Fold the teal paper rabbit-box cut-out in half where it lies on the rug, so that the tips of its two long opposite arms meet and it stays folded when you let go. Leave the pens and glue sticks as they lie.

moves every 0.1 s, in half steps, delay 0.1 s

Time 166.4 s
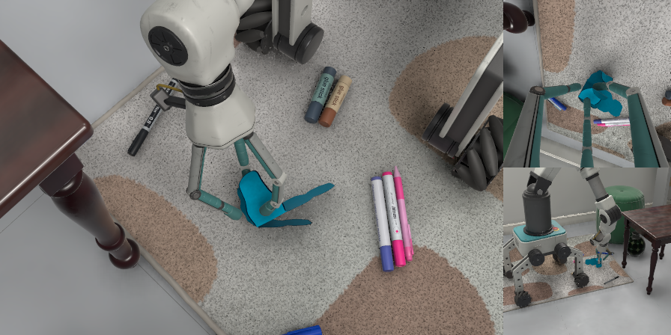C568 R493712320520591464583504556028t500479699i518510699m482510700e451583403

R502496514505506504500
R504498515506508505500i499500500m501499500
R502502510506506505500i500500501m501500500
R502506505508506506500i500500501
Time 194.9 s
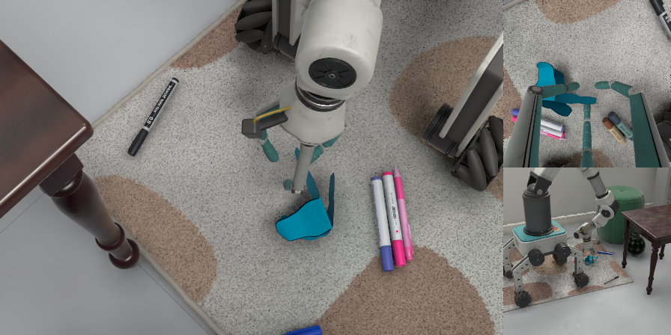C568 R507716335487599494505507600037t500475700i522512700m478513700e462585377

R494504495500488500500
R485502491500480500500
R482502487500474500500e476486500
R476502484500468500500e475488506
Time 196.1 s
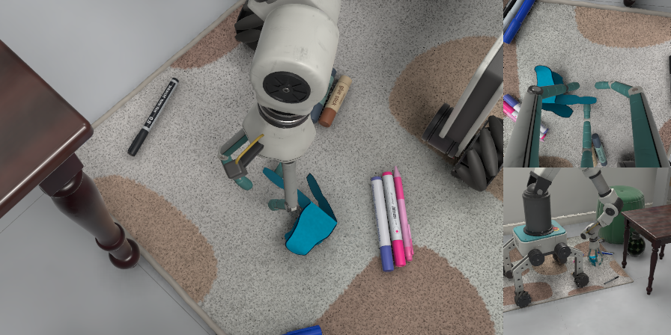C568 R499717327491599489461507592037t500475700i522512700m478513700e456582376

R490502480500474500500e485492499
R491502482500480500500
R494500489498484499500
R499492497
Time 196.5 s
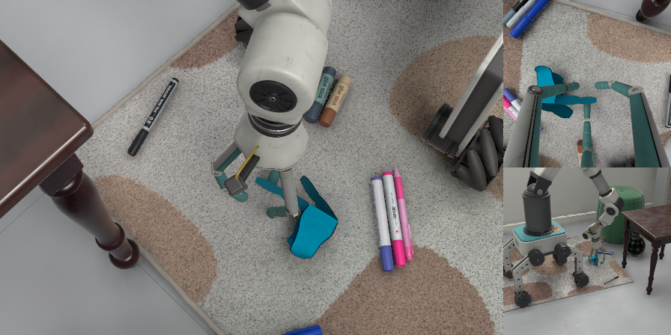C568 R497717324493599488448507585037t500475700i522512700m478513700e456581375

R505480509
R508464511
R508450506
R512446493
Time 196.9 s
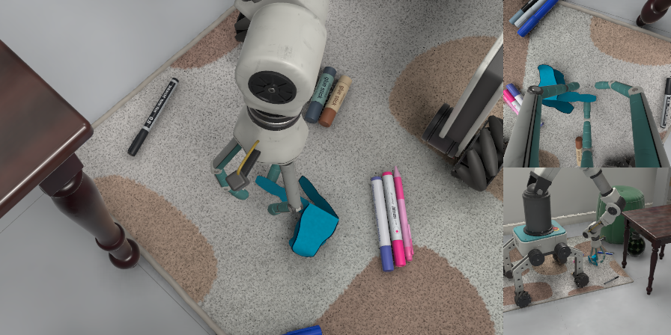C568 R498713325494599487446508584037t500475700i522512700m478513700e453580376

R516448476502500501500
R522460453504500500500
R528472431505500498500
R533486416505500498500
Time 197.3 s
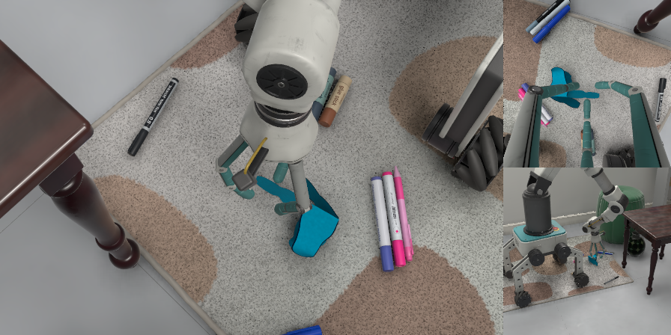C568 R501705321494599488446507584037t500475700i522512700m478513700e450577374

R538496414505500498500
R540506419505500498500
R540512428
R531512448
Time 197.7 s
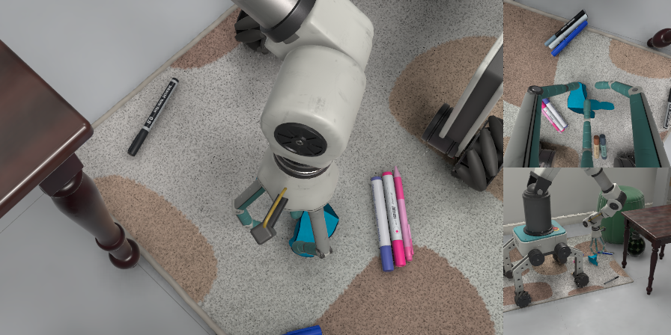C568 R506704308495599490446505584037t500475700i522512700m478513700e456576363

R520510467
R509506485
hold
R504502497500500500500
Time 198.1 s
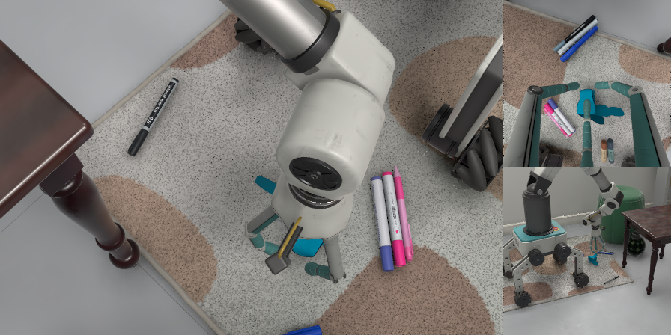C568 R510705303495600491446505584037t500475700i522512700m478513700e462577358

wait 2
R500502500
R500504500
R497518501
R497532501
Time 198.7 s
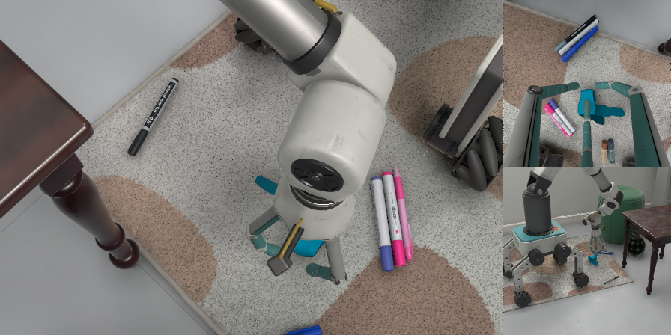C568 R510705303496600491446505584037t500475700i522512700m478513700e463577358

R497540501500502500500
R498538499
R498532499
R500528500
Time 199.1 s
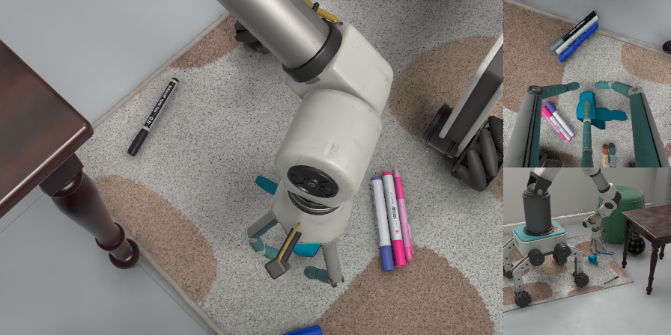C568 R509710303496600491447505584037t500475700i522512700m478513700e466579358

R501524498
R498522499497502501500
R499520497
R498520499496502503500
